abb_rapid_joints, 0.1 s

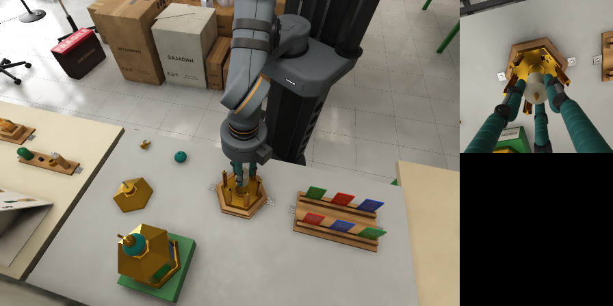R joints -3 -34 28 109 -13 51 -38, 496 218 129, -1 0 -100, -88 48 1, 36. Torso joints 777. Base. Camera 737 443 718, -37 -42 -83, -73 69 -2
MoveAbsJ [-2.6,-34.4,28.2,108.6,-12.9,50.7,-37.9], vmax, fine, tool0;
g_MoveTo 36.1;
Set_torso [776.8];
Set_base [0.0,0.0,0.0];

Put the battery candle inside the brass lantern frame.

MoveAbsJ [-1.7,-35.3,31.6,111.1,-10.5,43.1,-35.9], vmax, fine, tool0;
g_MoveTo 29.8;
Set_base [0.0,0.2,0.0];
